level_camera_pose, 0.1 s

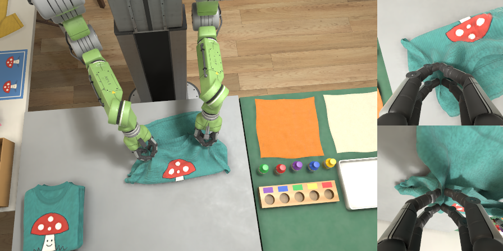R -151 1099 259, 24 93 -29, 76 0 65, 1, tips 18 -4 147, 18 13 147, -18 7 148, -18 -7 148. L 66 1100 311, -6 94 -33, -98 0 19, 0, tips 18 3 147, 18 -6 149, -18 -6 147, -18 10 148. Base. Camera 1179, 0 95 32, 100 0 0
R462775315524593471576500565001t500500500i500500500m500500500r500500500 L517775328494594467402500519000t500500500i500500500m500500500r500500500 B500500500

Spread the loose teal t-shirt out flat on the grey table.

R462774315524593471576500565000t500532477i500453466m500454463r500545463 L517774327494594467402500519000t500468476i500548460m500543465r500454465
